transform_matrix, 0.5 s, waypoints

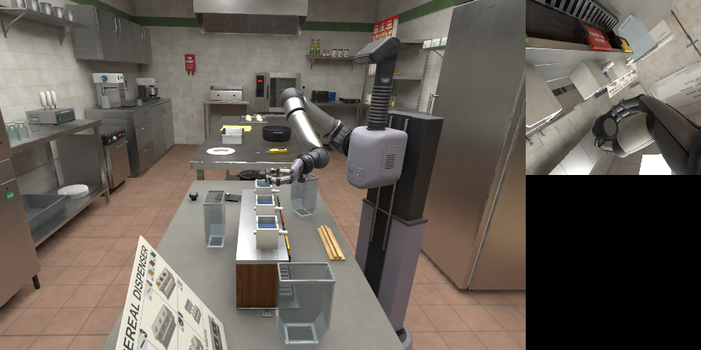R 503 47 265, 93 -36 0, 35 92 -17, 33, tips 13 15 105, 20 61 105, 5 61 105, -8 36 47. Base. Camera 859 824 563, -38 -87 -33, -92 39 2
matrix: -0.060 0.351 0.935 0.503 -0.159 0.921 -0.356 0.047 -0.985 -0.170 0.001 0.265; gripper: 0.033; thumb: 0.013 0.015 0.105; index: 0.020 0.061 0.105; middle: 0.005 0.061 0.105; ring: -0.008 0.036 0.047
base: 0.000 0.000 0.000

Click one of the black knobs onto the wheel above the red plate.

matrix: -0.058 0.349 0.935 0.422 -0.162 0.921 -0.354 0.136 -0.985 -0.172 0.003 0.176; gripper: 0.019; thumb: 0.016 0.050 0.091; index: 0.018 0.042 0.099; middle: 0.005 0.042 0.098
